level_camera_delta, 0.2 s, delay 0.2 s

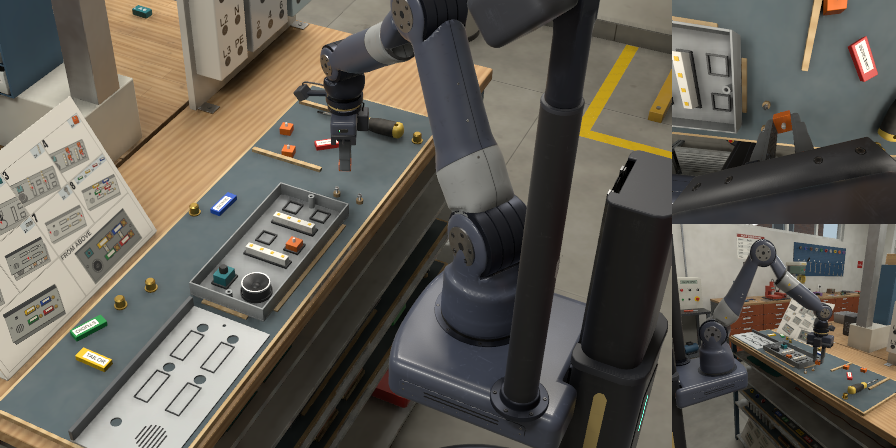R 0 1214 1646, 0 100 0, 6 0 100, 23. Base. Camera 1293, -1 64 77, 100 2 0

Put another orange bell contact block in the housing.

R460502419500545500477
